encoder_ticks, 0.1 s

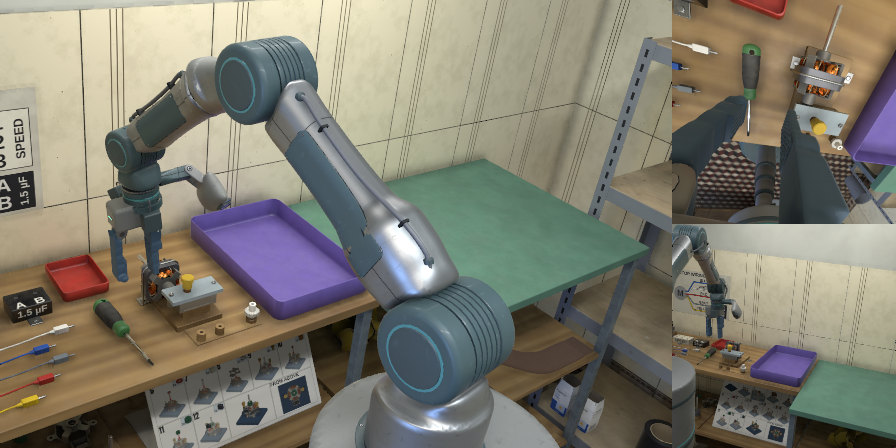R joints 10 53 77 -8 51 -164, 672 -142 133, -4 -10 -99, -36 -93 10, 46. Torso joints 261. Camera -208 717 930, 44 -76 -48, -82 -55 12
2166,2654,2930,1963,2626,179,46,261

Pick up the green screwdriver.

2149,2709,2872,1961,2624,133,46,261
